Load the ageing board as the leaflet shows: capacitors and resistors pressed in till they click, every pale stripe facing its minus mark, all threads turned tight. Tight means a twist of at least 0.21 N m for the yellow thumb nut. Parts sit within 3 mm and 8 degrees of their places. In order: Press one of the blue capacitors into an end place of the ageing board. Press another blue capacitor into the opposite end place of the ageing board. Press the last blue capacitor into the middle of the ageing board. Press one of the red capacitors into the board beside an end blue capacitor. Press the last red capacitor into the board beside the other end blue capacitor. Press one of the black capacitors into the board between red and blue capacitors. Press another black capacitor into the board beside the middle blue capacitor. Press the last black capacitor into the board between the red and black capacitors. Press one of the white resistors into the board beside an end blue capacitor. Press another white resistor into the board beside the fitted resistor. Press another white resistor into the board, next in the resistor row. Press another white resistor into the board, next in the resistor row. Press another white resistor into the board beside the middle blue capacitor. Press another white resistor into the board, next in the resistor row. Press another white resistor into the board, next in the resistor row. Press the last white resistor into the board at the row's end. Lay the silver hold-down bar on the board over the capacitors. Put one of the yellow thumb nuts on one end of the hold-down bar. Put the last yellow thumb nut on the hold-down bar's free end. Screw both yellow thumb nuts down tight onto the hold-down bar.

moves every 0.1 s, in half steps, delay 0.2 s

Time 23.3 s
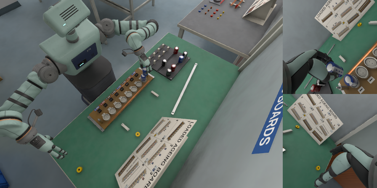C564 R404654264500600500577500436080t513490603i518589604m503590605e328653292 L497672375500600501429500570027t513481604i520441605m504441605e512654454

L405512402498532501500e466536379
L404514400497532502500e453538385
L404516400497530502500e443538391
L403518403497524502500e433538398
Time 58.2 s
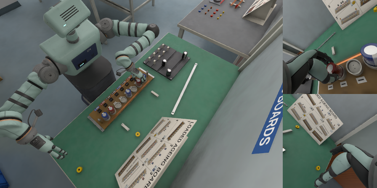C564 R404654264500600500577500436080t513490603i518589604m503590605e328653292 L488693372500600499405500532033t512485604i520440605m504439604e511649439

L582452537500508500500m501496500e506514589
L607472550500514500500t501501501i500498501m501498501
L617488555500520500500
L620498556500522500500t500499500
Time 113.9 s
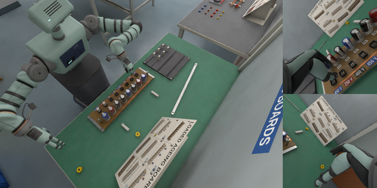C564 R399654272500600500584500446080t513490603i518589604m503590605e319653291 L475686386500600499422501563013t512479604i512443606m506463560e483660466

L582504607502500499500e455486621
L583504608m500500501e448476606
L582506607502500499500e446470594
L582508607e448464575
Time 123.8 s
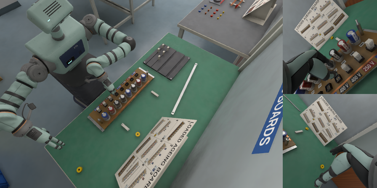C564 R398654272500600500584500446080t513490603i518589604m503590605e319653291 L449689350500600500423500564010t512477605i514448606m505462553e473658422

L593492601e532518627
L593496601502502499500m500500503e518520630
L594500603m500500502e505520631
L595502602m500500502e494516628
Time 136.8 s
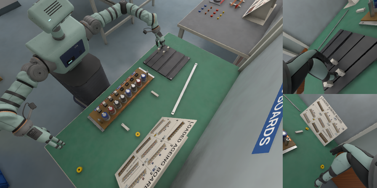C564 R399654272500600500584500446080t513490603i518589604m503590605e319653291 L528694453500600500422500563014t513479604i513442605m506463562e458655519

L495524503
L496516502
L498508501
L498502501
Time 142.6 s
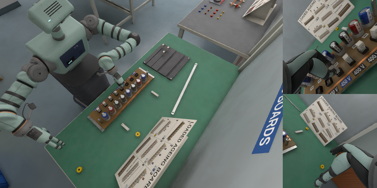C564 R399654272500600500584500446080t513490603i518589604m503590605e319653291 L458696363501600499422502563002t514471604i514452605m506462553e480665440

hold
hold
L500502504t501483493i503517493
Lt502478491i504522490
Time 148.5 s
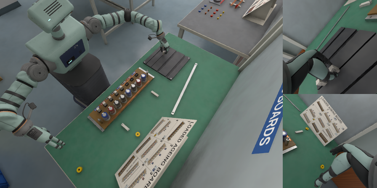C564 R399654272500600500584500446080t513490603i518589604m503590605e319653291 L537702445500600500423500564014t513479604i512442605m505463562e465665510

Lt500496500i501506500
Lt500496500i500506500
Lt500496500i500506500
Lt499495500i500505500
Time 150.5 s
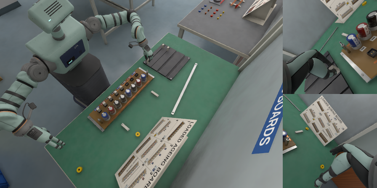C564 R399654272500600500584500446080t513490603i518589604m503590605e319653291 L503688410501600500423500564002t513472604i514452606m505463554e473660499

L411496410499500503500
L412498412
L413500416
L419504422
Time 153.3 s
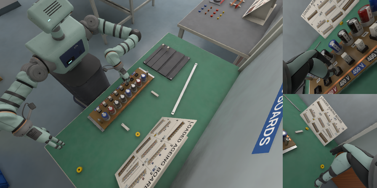C564 R398654272500600500584500446080t513490603i518589604m503590605e319653291 L467698373502600499422502563000t513470604i513452606m505463553e482669454

hold
L499504503t501488496i502513495
L499500503t500499500i500501500
L499498503t500501500i500499500
L499492503t500501500i500498500
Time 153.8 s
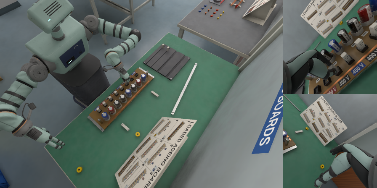C564 R398654272500600500584500446080t513490603i518589604m503590605e320653291 L467698373502600499422502563001t513471604i513452606m505463553e481669454

L503472505501500502500t500501500i500498500
L509452513500500504500t500502500i499498500
L530450543t500507500i499492500m500500502
L554460573t500506500m500501506e503486588
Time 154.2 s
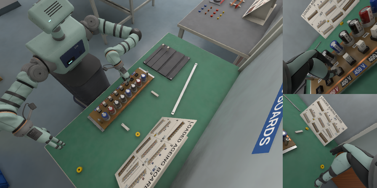C564 R399654272500600500584500446080t513490603i518589604m503590605e319653291 L467694373501600500422501563005t513474604i513450606m505463553e482667454

L571474594t500504500e493496613
L578486602m500500503e482498621
L578492602m500500502e473494621
L577496600502500499500m500500502e464490616
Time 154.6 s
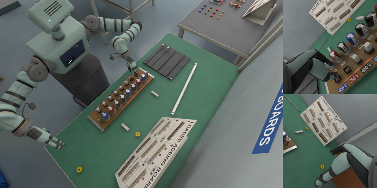C564 R399654272500600500584500446080t513490603i518589604m503590605e319653291 L480687390499600499422500563013t513479604i512442606m505464558e483662471

L577500600e457484606
L578500602502502499500m500500502e451478596
L578502602m500500502e450476583
L578504602e454474565
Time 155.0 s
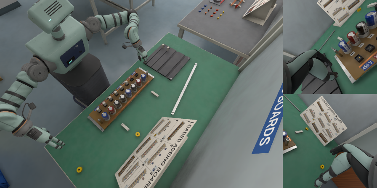C564 R399654272500600500584500446080t513490603i518589604m503590605e319653291 L497687412499600499423500563014t513479604i512442606m505464560e475659497

L578506602e459476552
L577506600e466486539
L578506602e472498529
L575510601e482514518
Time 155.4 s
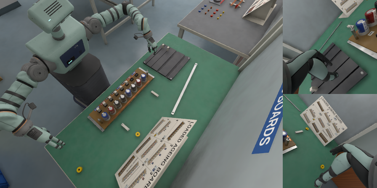C564 R399654272500600500584500446080t513490603i518589604m503590605e319654291 L515688434499600499423500564014t513479604i512442606m505464562e464653513

L571512599
L565518590502502499500
L550522569
L534524546
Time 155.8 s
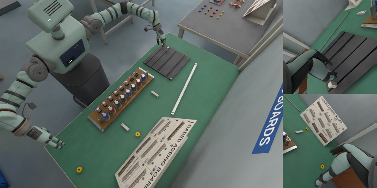C564 R399654272500600500584500446080t513490603i518589604m503590605e319653291 L532690455500600499423500564014t513479604i512442606m505464562e459654518

L515514522
L501504506
hold
hold
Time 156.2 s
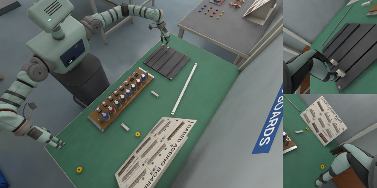C564 R399654272500600500584500446080t513490603i518589604m503590605e319653291 L539694464500600499424500565014t513479604i512442606m505464562e459659518

L492496502
L488498504
L490508503
L495520503
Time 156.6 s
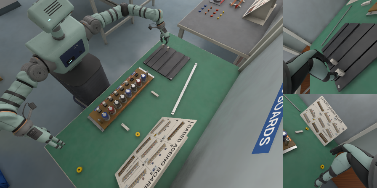C564 R399654272500600500584500446080t513490603i518589604m503590605e319653291 L538694464500600500424500564014t513479604i512442606m505464562e459659518

L498524501
L498522501500498500500
L496514502
L496508502
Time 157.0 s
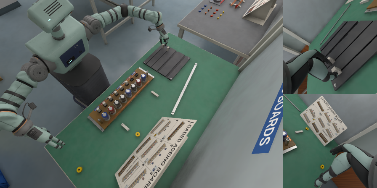C564 R399654272500600500584500446080t513490603i518589604m503590605e319653291 L537699464500600500423500564014t513479604i512442606m505464562e458661519

hold
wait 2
Lt500495500i501507500
hold
Lt500495500i501508499
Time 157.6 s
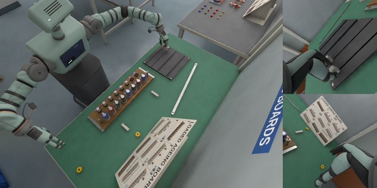C564 R399654272500600500584500446080t513490603i518589604m503590605e319653291 L537701464500600500423500564014t513479604i512442606m505464562e458662519

Lt500496500i501507499
Lt499496500i500506500
Lt500496500
Lt500497499i500503499
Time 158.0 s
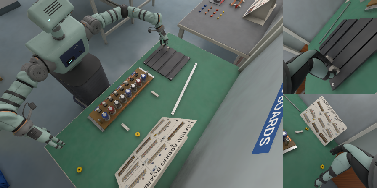C564 R399654272500600500584500446080t513490603i518589604m503590605e319653291 L537701464500600500423500564004t513474604i514450605m505464562e458662519

L498498501t501493497i501507496m500500498
Lt501488496i502511495m500500497
hold
L495484498i502511496m500500497
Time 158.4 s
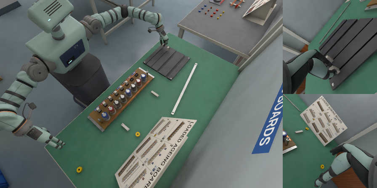C564 R399654272500600500584500446080t513490603i518589604m503590605e319653291 L537701464500600500423500564002t513473604i513452605m505464562e458662519

L492462493m500500497
L476450474
L453452441
L434462417m500500497
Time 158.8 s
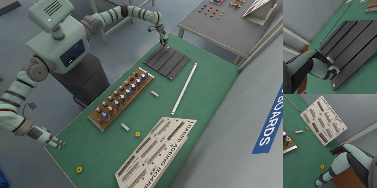C564 R399654272500600500584500446080t513490603i518589604m503590605e319653291 L537698464500600500423500564001t513472604i514452605m505464558e458660519

L423472404e511476490
L422480401e520488481
L421484399e531502469
L421488399m500499499e539518458
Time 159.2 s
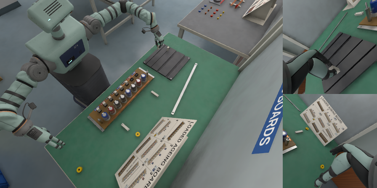C564 R399654272500600500584500446080t513490603i518589604m503590605e319653291 L524690447500600501423500564001t513472604i514452605m505464555e459652518

L422490398e546530448
L420492397e552538434
L420494397e555542417
L422494398e553538404
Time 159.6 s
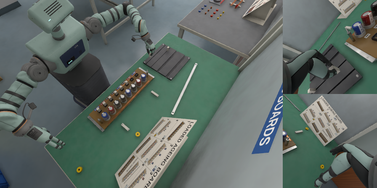C564 R399654272500600500584500446080t513490603i518589604m503590605e319653291 L507688425500600501423500564002t513472604i514452605m506463554e466654510

L421496399e549530391
L422500401e541524386
L426502405e532518384
L436508420e519516399
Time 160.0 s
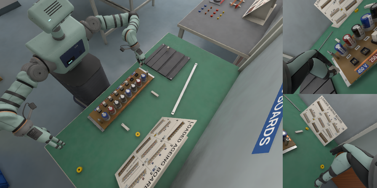C564 R399654272500600500584500446080t513490603i518589604m503590605e319653291 L490688402500600501423500564002t513472604i514452605m506463553e478661490

L455514444e506518428
L471512470
L488506490
hold
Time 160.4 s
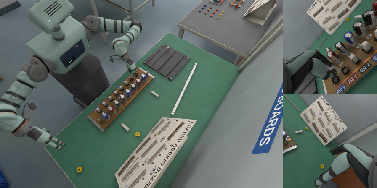C564 R399654272500600500584500446080t513490603i518589604m503590605e319653291 L477690384500600501423500564002t513472604i514452605m506463553e483664468

L499496503
Lt502489496m500500499
L499502503500498500500
L501512502501494502500
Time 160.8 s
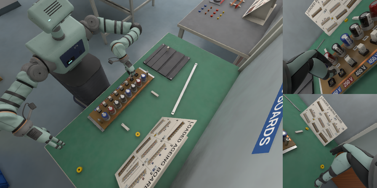C564 R399654272500600500584500446080t513490603i518589604m503590605e319653291 L475691383500600500423500564002t513472604i514452605m506463553e483665466

L501518502
L499516503
L499512503
L499508503
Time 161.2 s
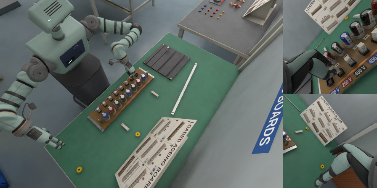C564 R399654272500600500584500446080t513490603i518589604m503590605e319653291 L475694382499600501421499562002t513472604i514452605m506463553e482666466

L499504503
L499502503
hold
L499502503
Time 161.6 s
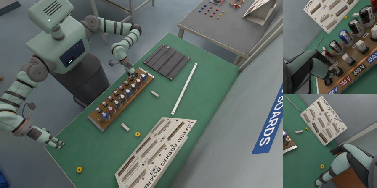C564 R398654272500600500584500446080t513490603i518589604m503590605e319653291 L475696382499600501421499562002t513472604i514452605m506463553e482668466

hold
Lt503483494i503517493
Lt503479492i504521490
L497504504t503478491i504521489
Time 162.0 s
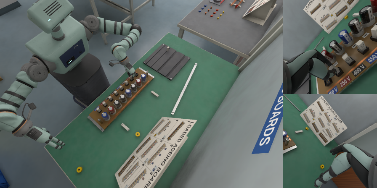C564 R398654272500600500584500446080t513490603i518589604m503590605e319653291 L475696382499600501421499562002t513472604i514452605m506463553e482668466

L497508504i504521489
L499512503
L499514503
hold
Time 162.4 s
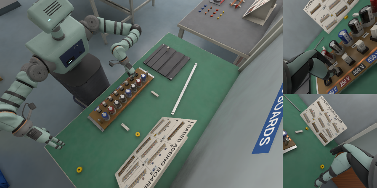C564 R398654272500600500584500446080t513490603i518589604m503590605e319653291 L475696382499600500421499562001t513471604i514453605m506463553e482668466

L500510504
hold
L499506503
hold
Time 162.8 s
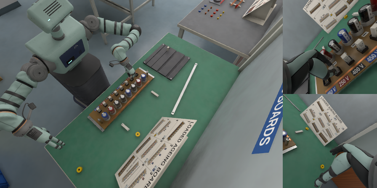C564 R398654272500600500584500446080t513490603i518589604m503590605e319653291 L475698383499600500421499562001t513471604i514453605m506463553e482669466

Lt502489497i502511496
L499502503t501500500i500501500
L499498503t500501500i500499500
L498496501502500499500t500501500i499499500
L499480503t500501500i500498500
L502458508497500499500t500502500i500497500
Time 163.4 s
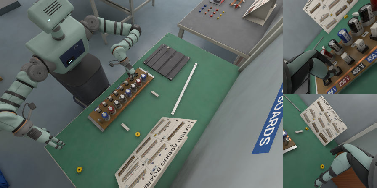C564 R399654272500600500584500446080t513490603i518589604m503590605e319653291 L475697383499600501421499562003t513473604i514452605m506463553e482669466

L522448527t500506500i499493500m500501504
L552456555t500505500i499493500m500501506
L573468580498500501500t500503500m500501507e485488595
L586480591m500500505e474494605
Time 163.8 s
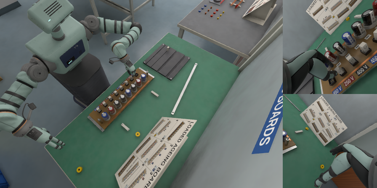C564 R399654272500600500584500446080t513490603i518589604m503590605e319653291 L477691385500600500421500562008t513476604i514448605m506463553e483664469

L589490594i499499500m500500504e468492601
L589496594e464490589
L589500594501502497500
L588502592
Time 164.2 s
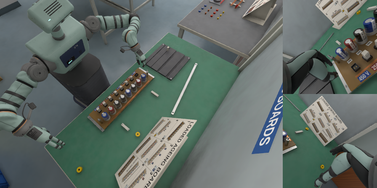C564 R399654272500600500584500446080t513490603i518589604m503590605e319653291 L495686403499600499422500562013t513479604i513443605m506464561e477660491

L589504594502502499500
L589506594
L588506592e481506525
L587508593499502498500e490516512
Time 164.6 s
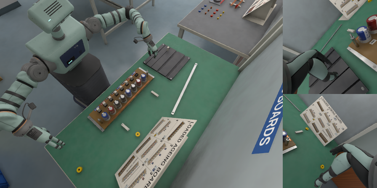C564 R399654272500600500584500446080t513490603i518589604m503590605e319653291 L515687424500600499423500563013t513479604i513443605m506464562e469656506

L586512591
L581514587502500499500
L568520573
L548524552
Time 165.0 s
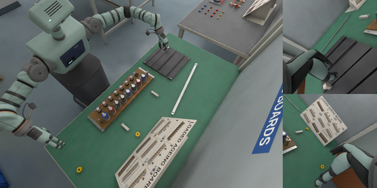C564 R399654272500600500584500446080t513490603i518589604m503590605e319653291 L535689444500600498423501564013t513479604i513443605m506464562e466658511

L528520529
L510508511
hold
hold
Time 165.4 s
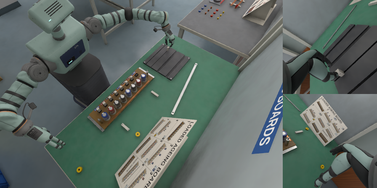C564 R399654272500600500584500446080t513490603i518589604m503590605e319653291 L547694456499600499423500564013t513479604i513443605m506464562e467662508

hold
hold
L496510500
L492522502502502499500
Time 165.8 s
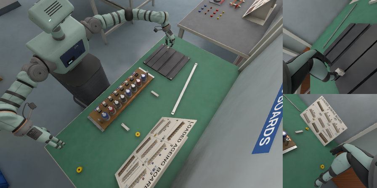C564 R399654272500600500584500446080t513490603i518589604m503590605e319653291 L547694456500600499423500564013t513479604i513443605m506464562e467662508

L494524501
L496522500
L498516501
L498510501
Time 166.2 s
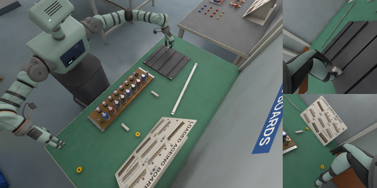C564 R399654272500600500584500446080t513490603i518589604m503590605e319653291 L547698456500600500424500565013t513479604i513443605m506464562e467664508

hold
hold
hold
Lt500496500i500504500
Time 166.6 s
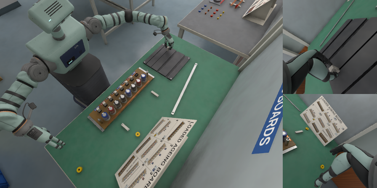C564 R399654272500600500584500446080t513490603i518589604m503590605e319653291 L547702456500600500424500565013t513479604i513443605m506464562e466665508

hold
Lt500496500i500504500
Lt500496500i501505500
hold
Lt500497500i501505500
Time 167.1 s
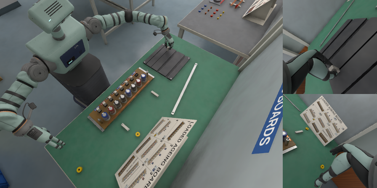C564 R399654272500600500584500446080t513490603i518589604m503590605e319653291 L547701456500600500424500565008t513475604i513446605m506464562e466665508

Lt499497500i500505500
Lt499500500i500503500
Lt500496499i500504499
Lt501491497i501507497m500500498
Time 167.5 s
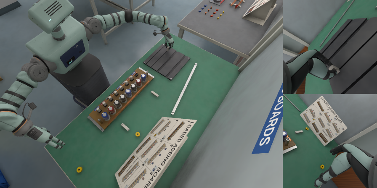C564 R399654272500600500584500446080t513490603i518589604m503590605e319653291 L547701456500600500424500565003t513473604i513451606m506464562e466665508

Lt502487496i502511496m500500497
Li502510496
L495484498i502511496m500500497
L490462494m500500497
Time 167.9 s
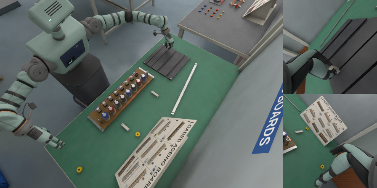C564 R399654272500600500584500446080t513490603i518589604m503590605e319653291 L547701456500600500424500565001t513472604i513452605m506464560e466665508

L472450476
L445450447m500500497
L423460426
L411472415
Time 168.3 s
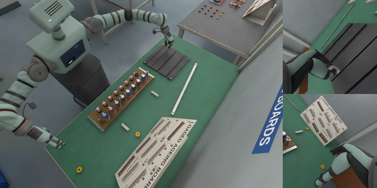C564 R399654272500600500584500446080t513490603i518589604m503590605e319653291 L544695454500600500424500565001t513472604i514452605m506464557e466662509

L406482410m500499498e507492492
L405486409e516504479
L405490409e524510468
L405492409e531516455
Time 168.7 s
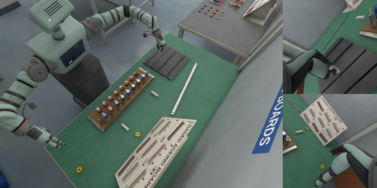C564 R399654272500600500584500446080t513490603i518589604m503590605e319653291 L526689436501600501424500564001t513472604i514452605m506463555e466656511

L405496409e536522442
L405496407e539524429
L408498409498500501500e540524418
L413502414e538524410
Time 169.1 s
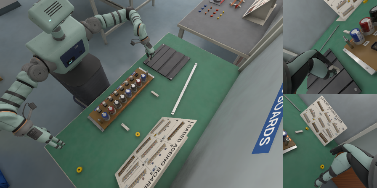C564 R399654272500600500584500446080t513490603i518589604m503590605e319653291 L506688416501600501423500564002t513472604i514452605m506463554e472659502

L424510428
L446516449
L467514470
L484506490
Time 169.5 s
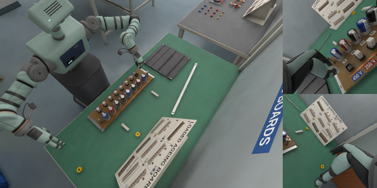C564 R399654272500600500584500446080t513490603i518589604m503590605e319653291 L487690397501600501423500564002t513472604i514452605m506463554e479663484

hold
hold
hold
hold
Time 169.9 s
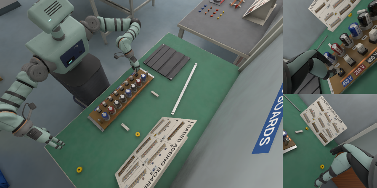C564 R399654272500600500584500446080t513490603i518589604m503590605e319653291 L483692393500600500423500564002t513472604i514452605m506463554e481665479

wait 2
L502498504
hold
L499496503
hold
